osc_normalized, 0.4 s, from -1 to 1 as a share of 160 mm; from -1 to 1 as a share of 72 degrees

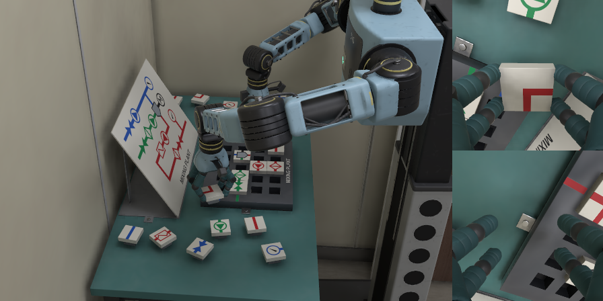R 327 -279 854, 0 0 -100, -39 92 0, 53, tips 19 -34 131, 19 35 131, -19 35 131, -19 -35 131. L 452 69 862, 1 0 -100, 93 37 1, 43, tips 18 29 130, 19 -30 131, -19 -30 131, -19 29 131. Base. Camera 384 1282 1808, 2 -83 -56, -100 -2 -1

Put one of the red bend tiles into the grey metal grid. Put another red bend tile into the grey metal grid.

[0.436, -0.567, 0.002, 0.000, 0.003, 0.654, 0.05, 0.000, 0.000, 0.000, 0.000, 0.000, 0.000, 0.000, 0.000, 0.000, 0.000, 0.000, 0.000, -0.250, -0.161, 0.014, 0.002, -0.001, -0.648, 0.50, 0.000, 0.000, 0.000, 0.000, 0.000, 0.000, 0.000, 0.000, 0.000, 0.000, 0.000, 0.000, 0.000, 0.000, 0.000]
